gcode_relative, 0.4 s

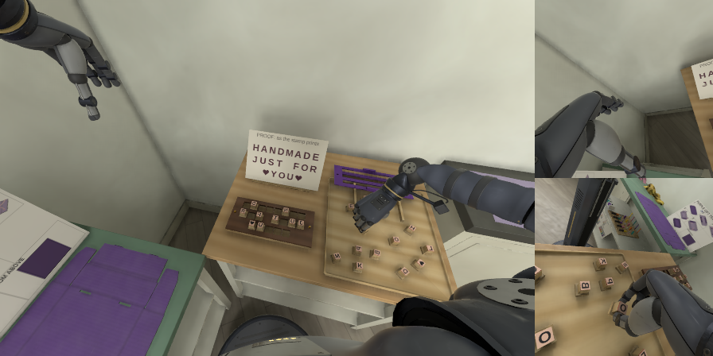R 352 -382 62, 0 0 -100, -32 95 0, 5, tips 15 32 124, 17 59 126, 7 44 70, -10 40 62, -21 39 56. L 537 202 474, 0 0 -100, -100 0 0, 96, tips 15 12 123, 21 -106 124, 4 -106 125, -13 -107 122, -28 -104 102. Base. Camera 125 -17 665, 63 -13 -77, -21 -98 0

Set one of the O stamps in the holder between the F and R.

T1 G91 G1 X31.2 Y76.5 Z21.0 A0.0 B-0.3 C10.0 S0.0
T1 M100 (middle) 0.0 0.1 -2.7
T1 M100 (ring) 0.1 -0.1 -2.6
T1 M100 (little) -0.5 0.0 -1.5
